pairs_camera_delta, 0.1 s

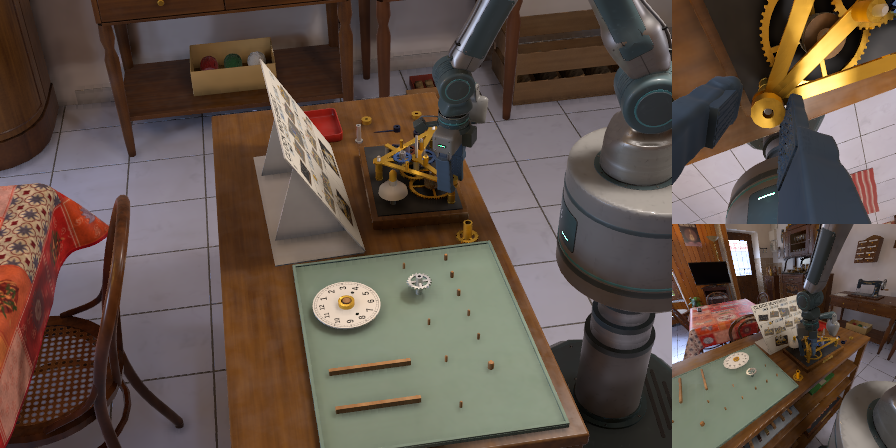R 256 -105 1989, 10 73 68, 48 -63 61, 34. Base. Camera 1242, -5 -79 -61

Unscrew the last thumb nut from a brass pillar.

position x=-1 y=+1 z=-1 rotation rx=+0.0 ry=+0.0 rz=+0.1 grip=+5 | base forward=+0 left=+0 turn_left=+0.0
